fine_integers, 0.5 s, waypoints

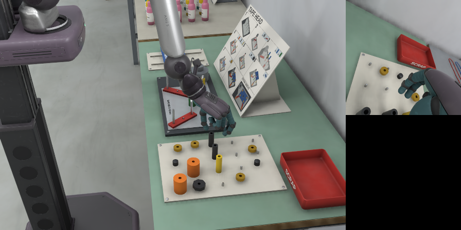R 539 -214 106, 0 1 -100, 91 -42 -1, 44, tips 15 17 124, 24 76 125, 6 77 125, -10 40 66, -21 39 59. Base. Camera 330 -1174 845, 7 82 -57, 99 -11 -3
53867,-21385,10602,-26387,-16919,-3,4436,1474,1707,12403,2379,7626,12521,607,7660,12516,-1006,4024,6604,-2105,3877,5934,0,0,0

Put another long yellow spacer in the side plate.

53446,-28935,8536,-27683,-14938,43,4432,1482,1716,12405,2376,7633,12518,602,7719,12512,-1009,4025,6621,-2072,3882,5934,-15,0,0
